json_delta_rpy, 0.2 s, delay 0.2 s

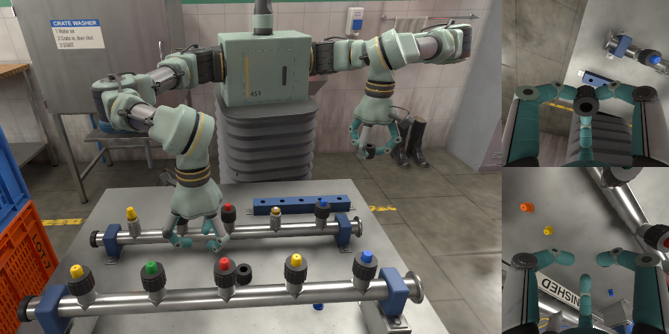R 594 -264 111, -1 0 -100, -14 99 1, 35, tips 0 -26 132, 22 13 132, -22 13 132. L 462 158 194, 0 0 -100, 67 -74 0, 29, tips 0 23 131, 19 -10 131, -20 -10 131. Base. Camera 1083 -261 549, -86 17 -49, 21 98 -1

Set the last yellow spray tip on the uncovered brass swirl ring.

{"right": {"position": {"x": 7.5, "y": -17.3, "z": -22.7}, "rotation": {"roll": 0.1, "pitch": 0.0, "yaw": 2.6}}, "left": {"grip": 0.10}}
